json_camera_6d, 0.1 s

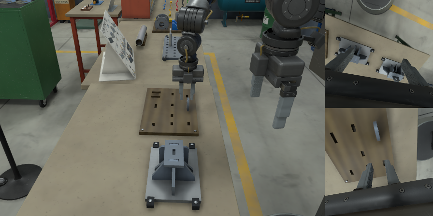R 92 -44 1053, 0 85 53, 100 2 -4, 28. L 217 -5 580, 0 84 54, 10 54 -84, 110. Camera 1482, 0 -84 -54
{"right": {"position": [0.092, -0.044, 1.053], "rotation": [0.048, -0.533, 0.845, 0.999, 0.023, -0.042], "gripper": 0.028}, "left": {"position": [0.217, -0.005, 0.580], "rotation": [0.995, -0.055, 0.078, 0.095, 0.537, -0.838], "gripper": 0.110}}

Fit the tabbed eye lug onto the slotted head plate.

{"right": {"position": [0.102, -0.060, 1.097], "rotation": [0.048, -0.536, 0.843, 0.999, 0.021, -0.044], "gripper": 0.028}, "left": {"position": [0.217, -0.005, 0.580], "rotation": [0.995, -0.056, 0.079, 0.097, 0.537, -0.838], "gripper": 0.110}}
